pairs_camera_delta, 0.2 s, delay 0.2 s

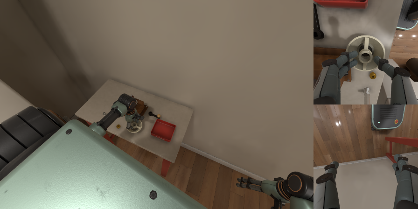R 430 376 566, 0 59 81, -85 -42 31, 126, tips 0 -75 146, 12 74 147, -12 74 147. L -149 125 866, 0 59 81, -41 74 -54, 37, tips 0 27 145, 12 -27 147, -12 -27 147. Base. Head 32 54. Camera 848, 0 -59 -81

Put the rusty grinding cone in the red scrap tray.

R: position x=+0 y=+0 z=+0 rotation rx=+0.1 ry=+0.0 rz=+0.0 | L: position x=-3 y=-70 z=-39 rotation rx=-0.1 ry=+0.0 rz=+0.0 grip=+3 thumb thumb_x=+0 thumb_y=+2 thumb_z=+0 index index_x=+0 index_y=-2 index_z=+0 middle middle_x=+0 middle_y=-1 middle_z=+0 | base forward=+0 left=+0 turn_left=+0.0 | head pan=-0.1 tilt=+0.0
